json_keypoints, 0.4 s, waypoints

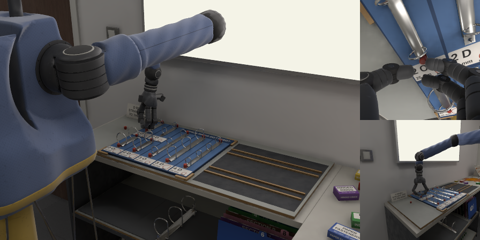R 725 86 829, -18 10 -98, -47 -88 -1, 14, tips 0 -21 159, 15 18 161, -15 13 159. Base. Camera -736 -1113 1599, 77 52 -36, 56 -83 -1
{"arm": {"points": [747.0, 73.9, 946.7, 733.5, 101.2, 829.4, 717.5, 71.4, 829.2], "thumb": [0.0, -20.8, 159.1], "index": [15.2, 17.6, 161.2], "middle": [-15.2, 13.5, 159.0]}, "base": [0.0, 0.0, 0.000]}

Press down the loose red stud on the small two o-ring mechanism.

{"arm": {"points": [743.2, 90.5, 942.6, 730.1, 118.8, 825.4, 713.0, 87.0, 825.2], "thumb": [0.0, -19.4, 158.3], "index": [15.2, 18.6, 160.6], "middle": [-15.2, 17.4, 159.5]}, "base": [0.3, -0.2, 0.000]}
